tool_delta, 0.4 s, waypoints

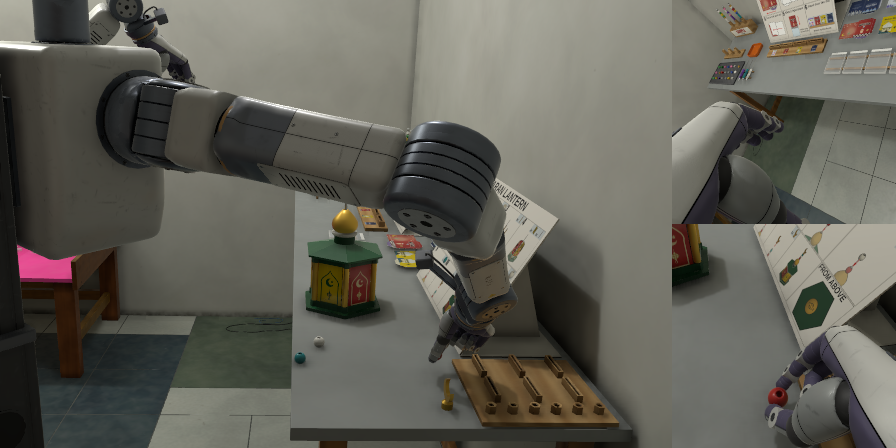R 193 492 988, -37 91 21, 49 0 87, 5, tips 15 33 124, 15 63 125, 6 44 67, -10 40 59, -21 40 53. L -372 124 1497, 0 100 0, -63 0 -77, 96, tips 15 12 123, 21 -106 124, 4 -106 125, -13 -107 122, -28 -104 102. Base. Camera 528, 1 27 96, 100 -4 0

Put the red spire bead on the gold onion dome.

R570531456499500503495t501511497i501491498m500501496r499502497l500501499 L500500500 B500500500
